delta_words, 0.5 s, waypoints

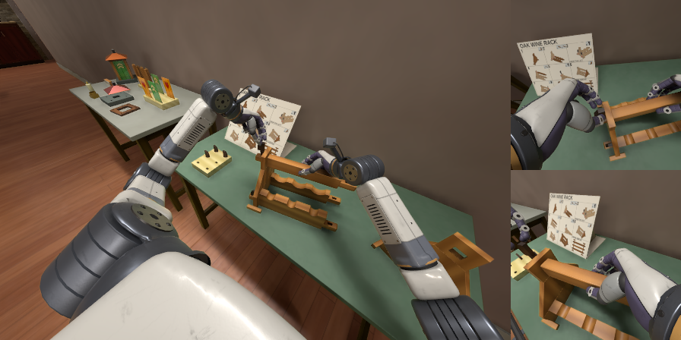R 175 433 457, -61 75 24, 36 -1 93, 23, tips 15 26 124, 20 64 126, 4 64 125, -13 63 122, -28 61 109. L 19 353 526, 39 89 -21, -33 -8 -94, 19, tips 16 -30 124, 24 -64 125, 7 -64 126, -10 -41 63, -22 -40 57. Base. Head 40 44. Camera 1421, 0 69 72, 100 0 0

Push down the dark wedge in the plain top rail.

R right 0 close 15t500532488i500481493m500492497r500497499l502498500 L up 5 near 1 tipaway 1 ccw 2 tipleft 10 close 18t499491500i500509500m500511500r500501504l501501502 B500500500
